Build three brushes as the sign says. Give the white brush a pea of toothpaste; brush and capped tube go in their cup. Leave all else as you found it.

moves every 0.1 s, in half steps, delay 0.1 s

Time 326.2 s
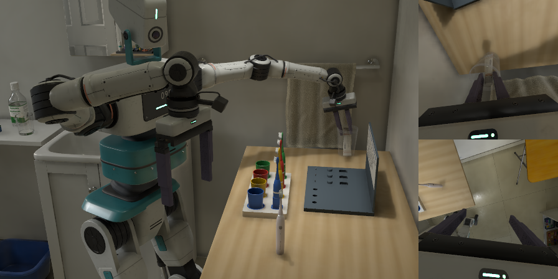C520 R481619495500600500441500419128e410570512 L636680740529594519408523531028e542603723

hold
hold
hold
hold
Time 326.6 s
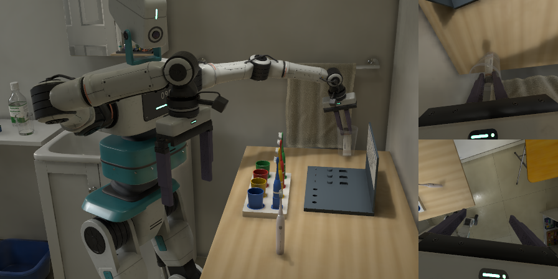C520 R481619495500600500441500419128e410570512 L636680740529594519408522531023e543603723

hold
hold
L500474500
L500444500
L500426500
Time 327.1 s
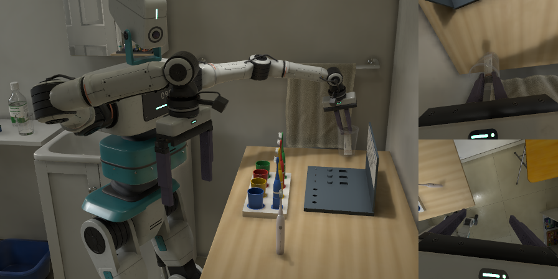C520 R481619495500600500441500419128e410571512 L636678740529594519408522531022e542602723

L499414498
L493392485496508501500
L481378466494516502500
L462406438491522502500
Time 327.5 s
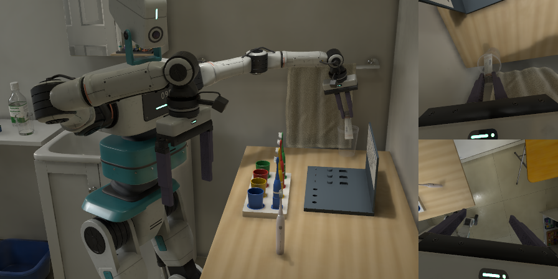C520 R481619495500600500441500419128e410570512 L636658738529594516408523533022e540597726

L445446410490528504500
L441470398489532502500
L441480395486534502500
L438484395486534502500
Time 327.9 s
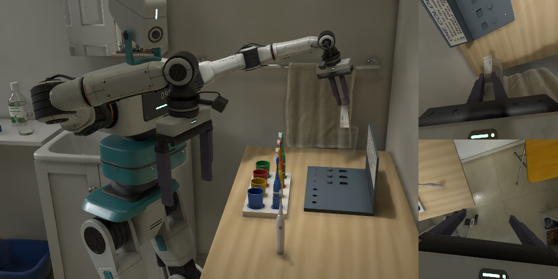C520 R481619495500600500441500419128e410570512 L625642721531595504417525549022e533596734

L438486395486536502500
L439486396484536500500
L439484396485536497500
L438484395485536497500
